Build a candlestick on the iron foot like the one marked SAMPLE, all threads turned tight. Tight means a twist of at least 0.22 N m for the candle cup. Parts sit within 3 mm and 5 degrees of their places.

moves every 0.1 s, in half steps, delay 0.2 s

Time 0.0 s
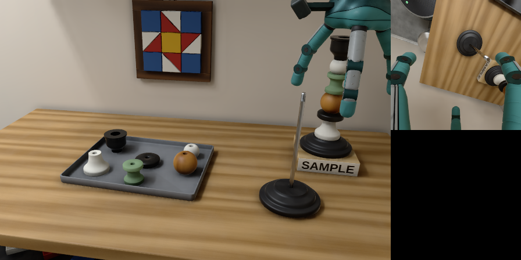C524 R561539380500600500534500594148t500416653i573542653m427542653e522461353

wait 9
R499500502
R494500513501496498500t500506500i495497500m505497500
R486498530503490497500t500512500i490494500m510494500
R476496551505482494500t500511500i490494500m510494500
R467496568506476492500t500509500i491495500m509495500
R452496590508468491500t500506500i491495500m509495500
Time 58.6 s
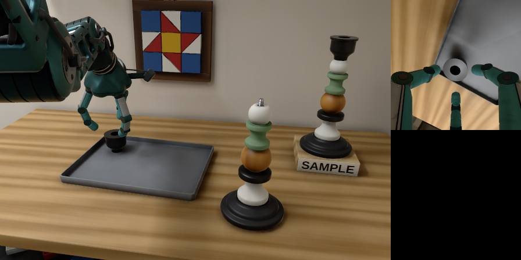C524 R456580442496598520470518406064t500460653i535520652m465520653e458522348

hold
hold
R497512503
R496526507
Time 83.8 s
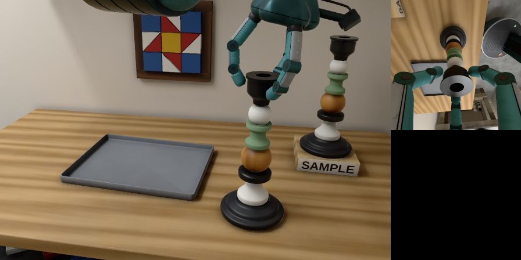C524 R530538385479598500432485428052t500465652i530517652m470517652e493495321

Rt500501500i499499500m502499500
Rt500504498i494497498m506497498
Rt500509497i489494496m511494496
R500500500500506500500t500512496i485491494m515491494
R501498498500540500500m514492494
R500498497500580500500t500510497
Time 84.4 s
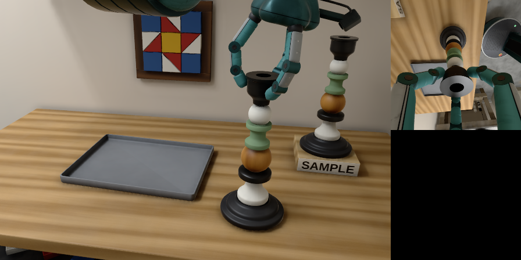C524 R530539385479598500432485428045t500469652i527516652m474515652e493495321

R498498496500604500500
R497498497500610500500
R497498497500612500500
R497498497499612502500
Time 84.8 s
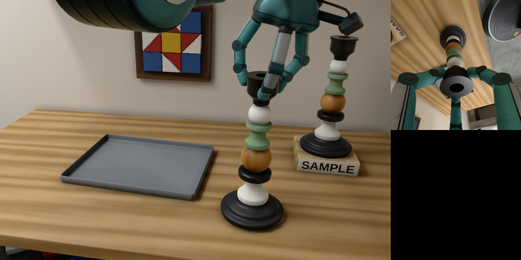C524 R531539385481598509407485467043t500470652i526515652m474515652e490498321

R496498499499610502500
R494498501500608500500
R494498501500604500500
R494498501500598500500
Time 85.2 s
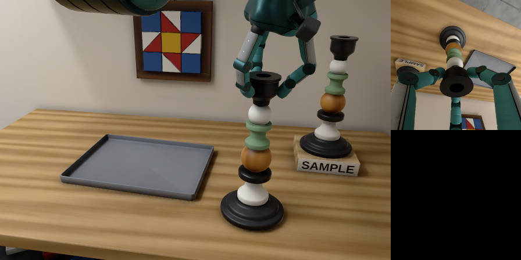C524 R531539385493598520412485544043t500470652i526515652m474515652e487495325

R496498502500572500500
R497498500500536500500
hold
hold
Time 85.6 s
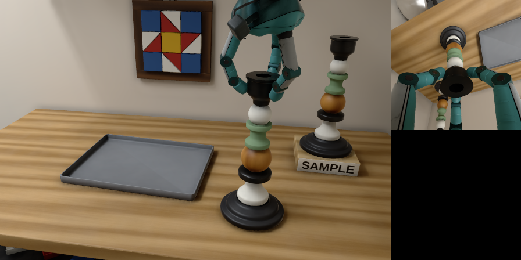C524 R531539385508598520458485589043t500470652i526515652m474515652e487481331

R497498500502498501500t500508497i490494496m510494496
R497498500502488501500t500503499i497498499m504498499
R500498500500456500500t500499500i501500500m499500500
R500498500500420500500t500499500i501501500
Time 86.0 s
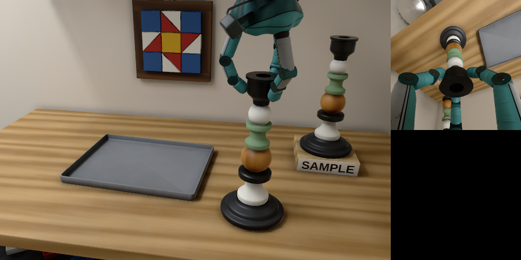C524 R530539385508598519462485591043t500470652i526515652m474515652e487480331

R500500500500400500500t500498500i502501500m499501500
R503500500500394500500t500499500i502501500m498501500
R504500501500390500500t500498500i502501500
R504500501500390500500
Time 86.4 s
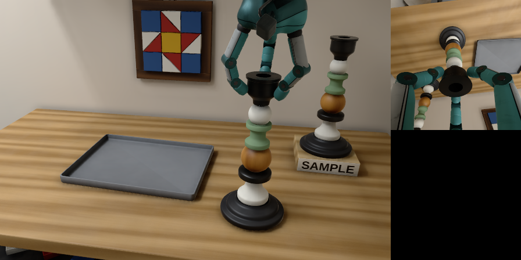C524 R530538385498598521424485563048t500467653i528516652m472516653e486491327

R504502501501392498500
R502500501503392500500m498501500
R502500501502390501500i501500500
R502500501500394500500
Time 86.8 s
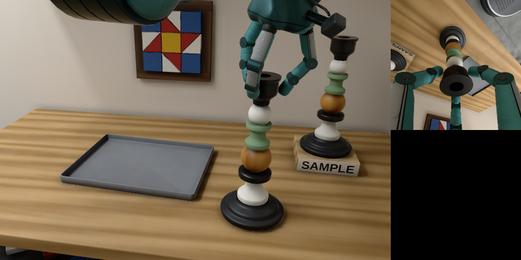C524 R530538385484598513402485491052t500465653i529517652m471517653e488497322

R503500503501426498500
hold
R500498500500494500500
R498500499500500500500
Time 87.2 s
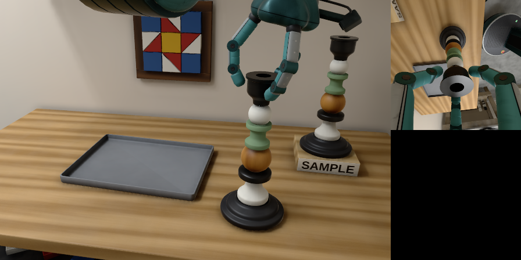C524 R531539385479598500430485430053t500465653i530517652m469518653e493495321

hold
Rt500502500i499499500m502499500
Rt500505500i496498500m505497500
Rt500505500
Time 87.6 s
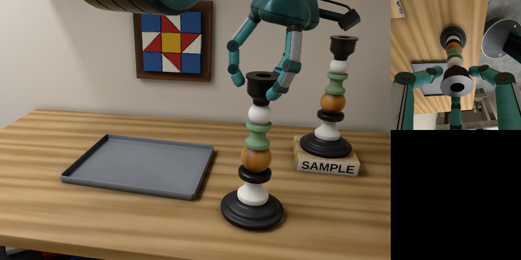C524 R530539385479598500432485428054t500465653i530517652m469518653e493495321

Rt500502500i499499500m501499500
Rt500503499i496498499m504498498
Rt500507497i491495496m510494496
R500500500500502500500t500510496i486492494m514492494
R500498497500536500500i487492495
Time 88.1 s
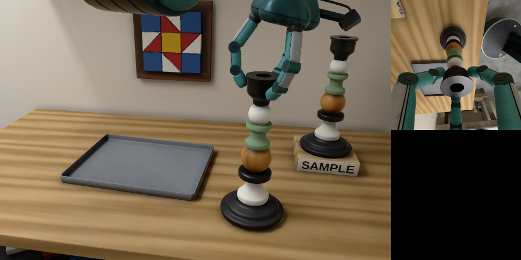C524 R531539385479598500432485428046t500469652i528516652m473515652e493495321

R500498497500578500500
R498498496500604500500
R498498496500612500500
R497498497500612500500
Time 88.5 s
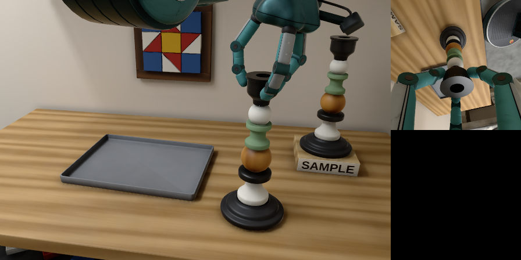C524 R531539385480598507411485456044t500470652i527515652m474515652e491497321

R496498499500612500500
R494498498500612500500
R493498499500610500500
R494498501499602502500
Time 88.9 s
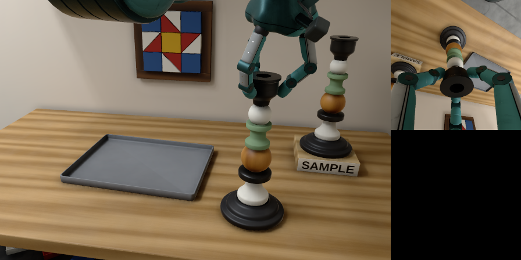C524 R531539385491598519407485534044t500470652i527515652m474515652e487497324

R494498501499592502500
R496498502500578500500
R496498502500546500500
hold
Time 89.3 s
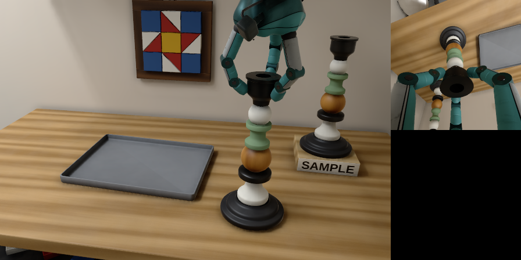C524 R531539385506598520452485587044t500470652i526515652m474515652e487485330

R497498500
hold
hold
R497498500502496501500t500506498i492495497m508495497
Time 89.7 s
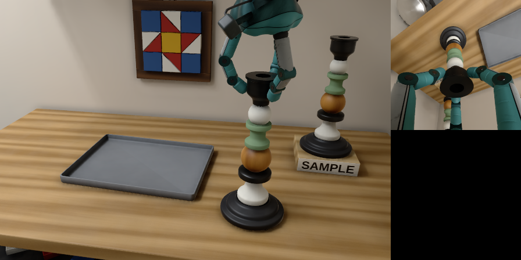C524 R530539385509598519464486592044t500470652i526515652m474515652e488478332

R497498500502488501500t500501500i498499500m502499500
R499498502500456500500t500499500i501500500m499500500
R500498500500424500500t500499500i501501500m499501500
R502500501500402500500t500499500i502501500m499501500
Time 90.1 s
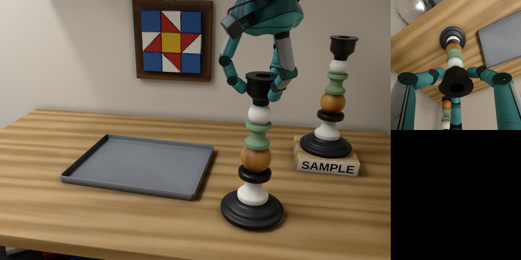C524 R530539385507598519458485590045t500469652i527516652m473515652e488479331

R503500500503394500500m499501500
R504500501503390500500t500500499
R504502501501390498500
R504500501500390500500
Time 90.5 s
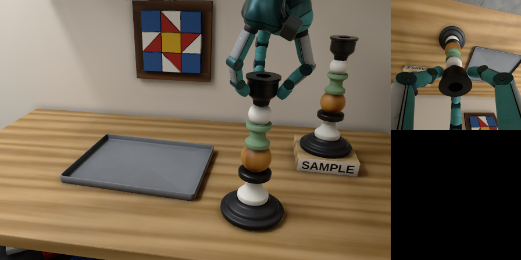C524 R530539385492598520410484542050t500466652i528516652m472516652e487493326

R502500501500390500500
R502500501501390498500
R502500501501390498500m499500500
R503500503501422498500
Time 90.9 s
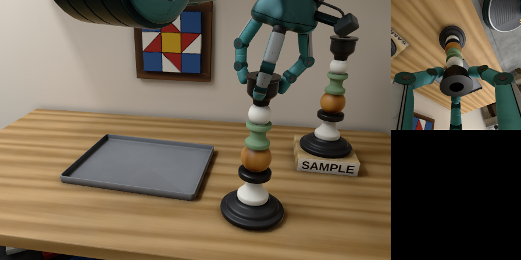C524 R530539385480598508408484465050t500467651i529517652m471517652e490498322

R502500501500464500500t500499501i501500500
hold
hold
hold
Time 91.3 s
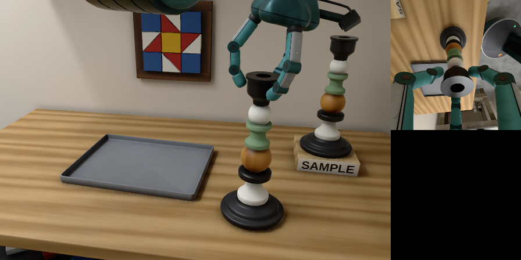C524 R531539385479598499432485428051t500466652i529517652m471517652e493495321

Rm499501500
Rt500504500i497498500m503498500
Rt500505500m504497500
Ri496498500
Rt500501499m503498499
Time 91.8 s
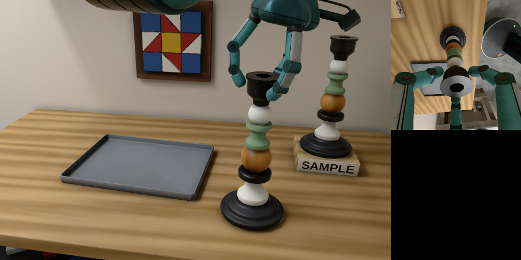C524 R531539385479598499432485428051t500466652i529517652m470517653e493495321

Rt500505498i492496497m508496497
Rt500510497i487493495m513493495
R500500500500514500500t500511497i487492495m513493495
R498498499500552500500t500510497
R498498496500590500500
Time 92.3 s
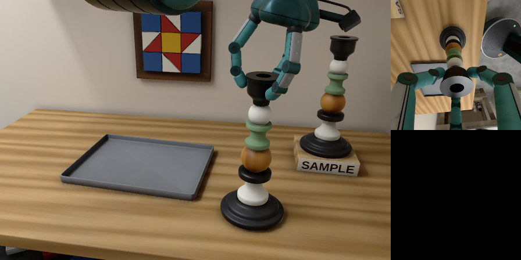C524 R531539385479598499432485429044t500470652i527516652m474515652e493495321

R498498496500608500500
R497498497500610500500
R496498499500610500500
R494498498500610500500
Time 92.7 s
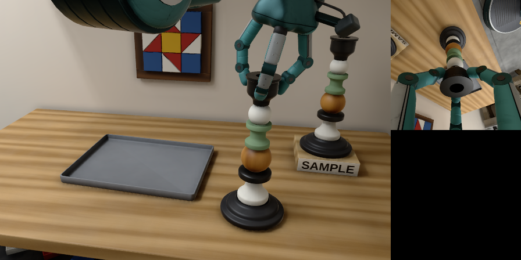C524 R531539385483598512403485483044t500470652i527515652m474515652e490498321

R496498499500610500500
R494498501500608500500
R494498501500602500500
R495498503500594500500
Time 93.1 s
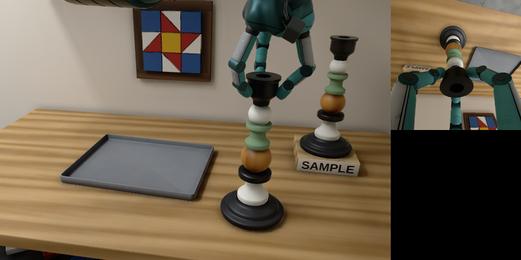C524 R531539385497598521419485557044t500470652i527515652m474515652e486494325

R496498502499562502500
R497498500500526500500
R497498500502506501500
hold
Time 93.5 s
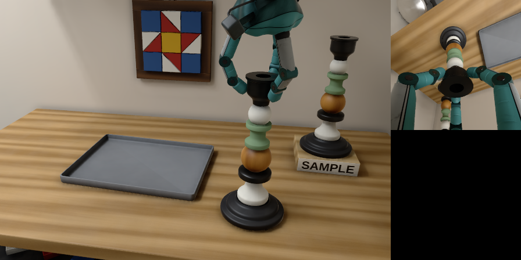C524 R530539385508598519461486591044t500470652i526515652m474515652e487480331

hold
R499498502500496500500t500508497i490494496m511494496
R499498502500486500500t500503499i496497499m504497499
R499498502502454501500t500499500i501500500m499500500
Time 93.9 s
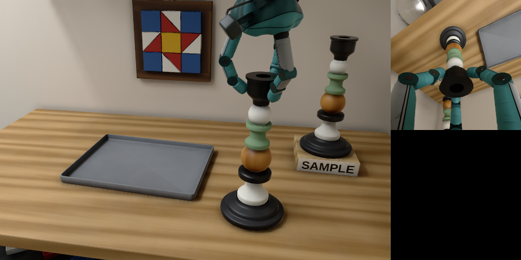C524 R530539385508598519462485591044t500470652i526515652m474515652e488479331

R500498500502422501500t500499500
R502500501500402500500t500499500i502501500m498501500
R503500500501392498500t500499500i502501500m498501500
R504500501501390498500i502501500
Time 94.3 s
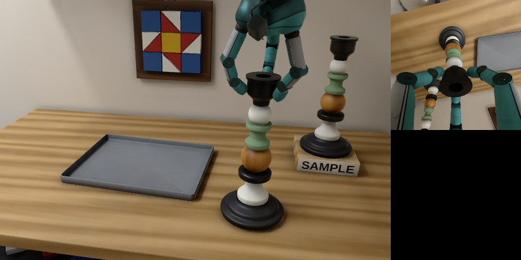C524 R530539385500598521431485571048t500467652i527516652m472516653e487487329

R503502500500390500500
R503500503500392500500
R502502501500392500500
R502500501501392498500
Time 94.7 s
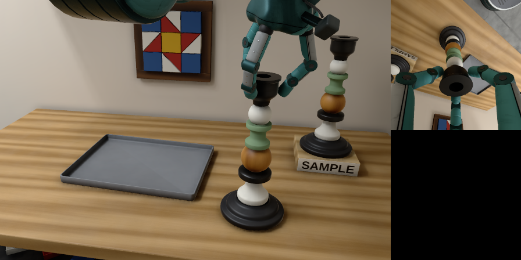C524 R530539385485598514401485501051t500466653i529517652m471517653e488497323

R502500501501394498500t500499500m499500500
R503498503503426500500
R502500501502468501500
R501500498i501500500
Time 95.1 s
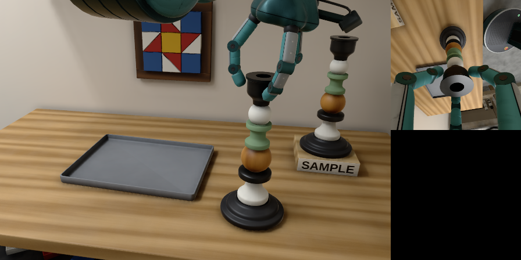C524 R530539385479598501427485433052t500466653i530517652m470517653e492496321

hold
hold
hold
Rt500505500i497498500m504498500
Rm505497500
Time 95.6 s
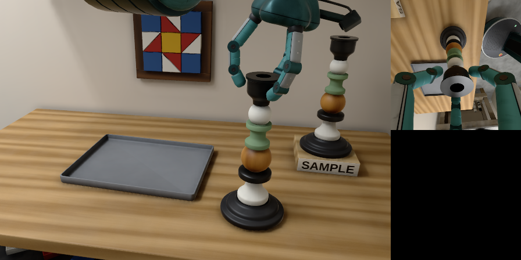C524 R531539385479598500432485428053t500465653i530517652m470517653e493495321

Rt500505500i496498500
Rt500501499i499499500m502499499
Rt500505498i494496498m507496497
Rt500510497i488493496m512493495
R500500500500516500500t500511497i486492495m514492495
R498500499500556500500
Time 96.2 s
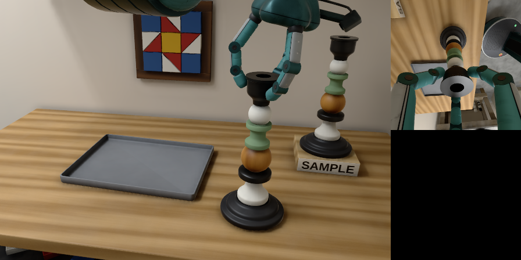C524 R531539385479598500432485428046t500469652i528516652m473516652e493495321

R498500496500592500500
R498500496500608500500
R497500497497612500500t500510496i488493495
R494500498499612502500
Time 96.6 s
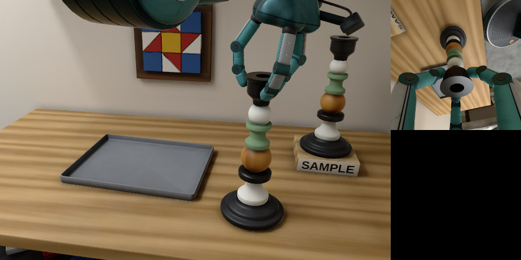C524 R531539385480598507411485456044t500470652i527515652m474515652e491498321

R494500498500610500500
R494498501500610500500
R494498501499606502500
R494498501499598502500
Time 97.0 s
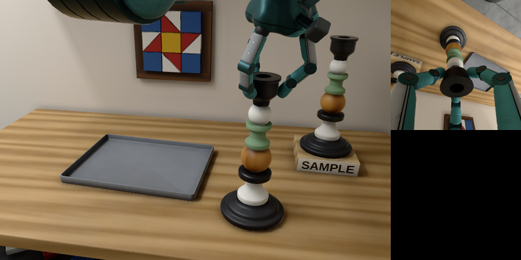C524 R531539385491598520407485533044t500470652i527515652m474515652e487496324

R495498503500588500500
R496498502500560500500
R497498500500526500500
hold
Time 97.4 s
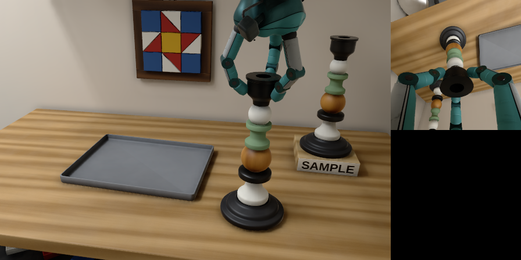C524 R531539385506598520451485586044t500470652i527515652m474515652e487483330

hold
R497498500502498501500t500509497i490494496m511493495
R497498500502488501500t500504499i496497499m505497499
R499498502500456500500t500499500i501500500m499500500
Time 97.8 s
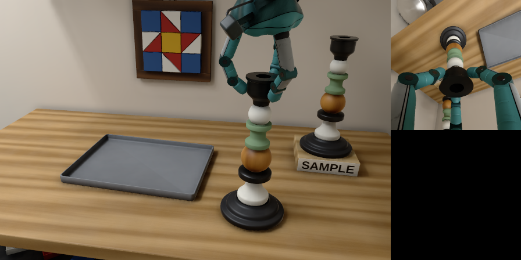C524 R531539385508598519462486591044t500470652i527515652m474515652e488479332

R499500502500422500500t500499500
R500500500500400500500t500499500i501501500m499501500
R503500500500392500500t500499500i502501500m498501500
R504500501500390500500
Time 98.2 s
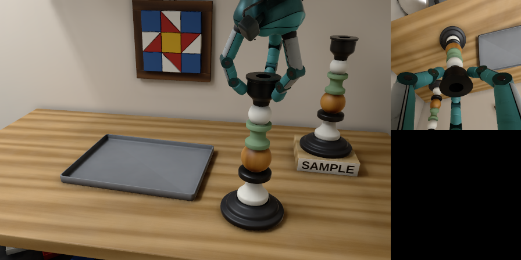C524 R530539385502598521437485577047t500467652i527516652m473516653e487488329

R503500503500390500500
R504502501501392498500t500500499
R502500501501392498500
R502500501500392500500
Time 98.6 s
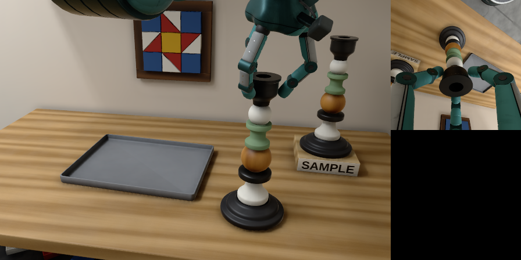C524 R530539385486598516402485510051t500466652i529517652m471517653e488497323

R502498501500394500500t500499500m499501499
R504500501503426500500m499501500
R502500501503468500500i501500500
R500500500500494500500t500499501
